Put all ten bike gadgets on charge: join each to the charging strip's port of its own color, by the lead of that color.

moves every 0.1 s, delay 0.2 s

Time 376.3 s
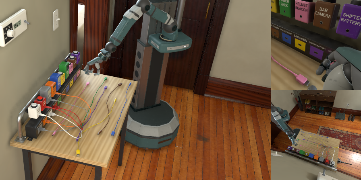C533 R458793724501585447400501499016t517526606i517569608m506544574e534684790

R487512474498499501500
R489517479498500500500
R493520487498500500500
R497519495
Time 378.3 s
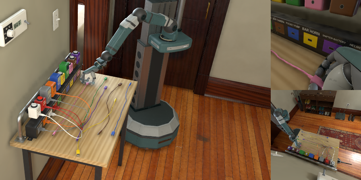C533 R453805713501583444400500498008t517530606i518563608m506543573e529699783

Rt501508496i502491495m500500497
Rt501509496i502490495m500500497
Rt500506497i501493497m500500497
Rt501505498i501495498m500500497
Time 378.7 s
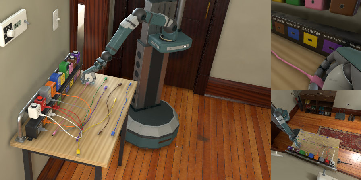C533 R453805713501583444400500498006t518531606i518560607m506544571e529700783

R501500500501499500500t500502500i500498500m500500497
R500498500502498500500t500501500m500500497
R500498499507495500500t500499500i500498499
R500498499512490501500m500500501
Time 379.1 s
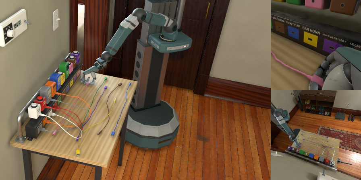C533 R453805713501583445400500497005t518532606i518561608m506544567e529700783

R500499499517485502500
R499499499520480503500i500499500m500500503
R499499499521477505500
R500499499520475506500m500500503
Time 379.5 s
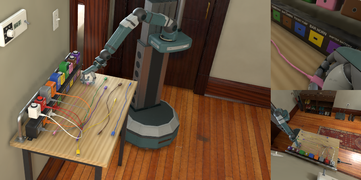C533 R453805713506591458401500484006t518531606i518560607m506544567e529699783

R500499499519474508500
R500499499518474509500t499499500m500500502
R500499499516474511500m500500502
R500500499515473513500
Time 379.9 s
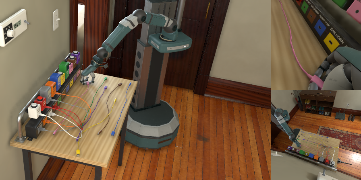C533 R453805714506599489412500452006t518531606i518561608m506543570e529702782

R500500499514473514500
R500500499513474515500
R501500499512475517500m500500501
R501500499511475519500
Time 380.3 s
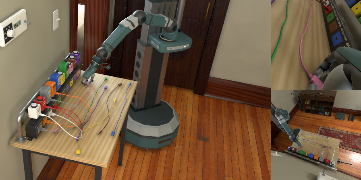C533 R452805714488599509437499423007t517530606i518561608m506543572e530702781

R501500500510476522500t500501500
R501500500508478523500
R502501500506482522500
R501501500505486520500
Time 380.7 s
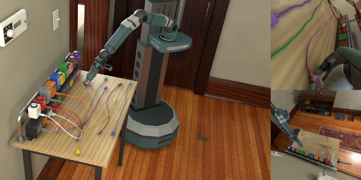C533 R451804714457589514468500405007t517530606i518560608m506543572e532700780

R500501500503490515500
R500501501502494510500
R500500501501497505500
hold
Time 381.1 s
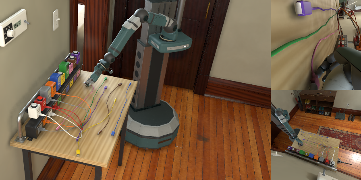C533 R451804714432573507489500401007t517530607i518560608m506543572e533699779

hold
hold
R500500500t501503498i501497498m500500499
Rt501505498i501495498m500500497
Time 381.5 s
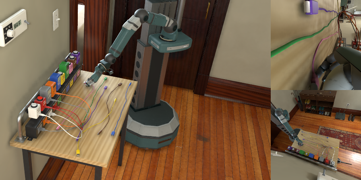C533 R451804714428570506491500400007t517530607i518561608m506543572e533699779

R501495502
R503489506m500500497
R509485519500501501500i501495498m500500497
R515485533500502501500m500500497
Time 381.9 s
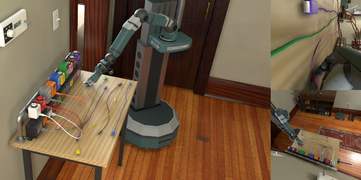C533 R451803714429570506491500400005t518532606i518560607m507543570e533699779

R519484542500503500500t500504498m500500497
R521484545500504500500t500505497i500494497m500500497
R521483547501504500500t501506497i501493497
R520483548501504500500t501507496i502492496m500501498
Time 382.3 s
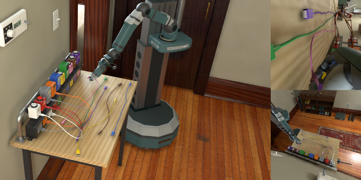C533 R456797726428569508489500401005t518532607i519560608m507543566e535688785

R520483548501505500500t501509496i502491496
R519484546501505500500t500510495i501490495m500501499
R513488531501503501500m500501499
R504494512501501501500
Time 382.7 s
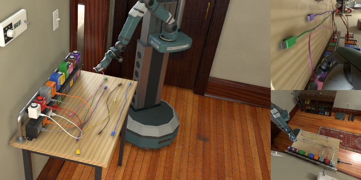C533 R464790745428569512483500401005t518532607i519560608m507544564e540675794

R492504486501498501500t501509495i502491495
R483511466501496500500t500505497i501494497
R479514456501495500500t500504498i501495498
R478514455500495500500t500505497i501494497
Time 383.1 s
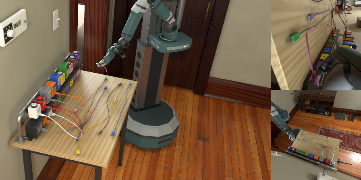C533 R466787751428568514482501402005t518532607i518560608m507545563e542672797

R476513462500497501500t500506496i501493496
R472513471t501507496i502492496
R470511483500501500500t501509495i502491495
R471509494500502500500t501510495i502490495
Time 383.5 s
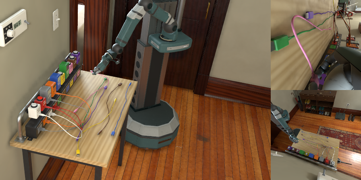C533 R457793733427567510488502401005t518532607i518560608m507545563e537682789

R476506501500502501500
R482504503500502501500t501509495i501491495
R490502502t501505497i501494497
Rt500504498i500495498
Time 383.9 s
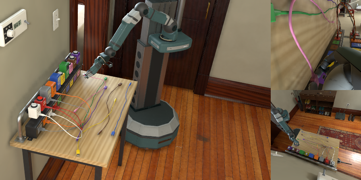C533 R446797729427567512486502401005t518532607i519560608m507545563e531691787

Ri501495498
hold
hold
R496499502499501500500
